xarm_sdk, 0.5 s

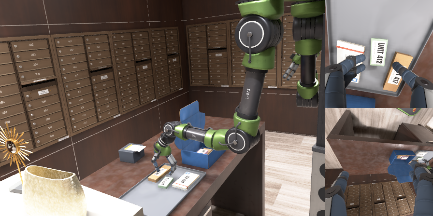R 314 -568 412, 45 34 -83, -46 88 11, 126, tips 0 -75 146, 12 74 147, -12 74 147. L 556 268 77, 0 0 -100, 94 34 0, 57, tips 0 38 146, 12 -36 147, -12 -36 147. Base. Camera -342 1051 723, 72 -65 -26, -69 -72 -10
right.set_servo_cartesian([314.5, -568.2, 412.2, 172.6, 33.6, -156.8])
right.set_gripper_position(850)
right.move_thumb(0.0, -74.9, 145.6)
right.move_index(11.5, 73.7, 146.7)
right.move_middle(-11.5, 73.7, 146.7)
left.set_servo_cartesian([555.5, 268.2, 77.1, -179.8, 0.1, 109.7])
left.set_gripper_position(384)
left.move_thumb(0.0, 37.8, 145.8)
left.move_index(11.5, -36.3, 146.6)
left.move_middle(-11.5, -36.2, 146.5)
base.move(0.0, 0.0, 0.0)

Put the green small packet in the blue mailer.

right.set_servo_cartesian([314.7, -568.2, 412.1, 172.6, 33.6, -156.8])
right.move_index(11.5, 73.6, 146.8)
right.move_middle(-11.5, 73.6, 146.7)
left.set_servo_cartesian([556.3, 269.8, 42.1, -179.9, 0.0, 109.7])
left.set_gripper_position(325)
left.move_thumb(0.0, 33.3, 145.0)
left.move_index(11.5, -33.8, 146.6)
left.move_middle(-11.5, -33.7, 146.5)
base.move(0.2, 0.1, 0.0)
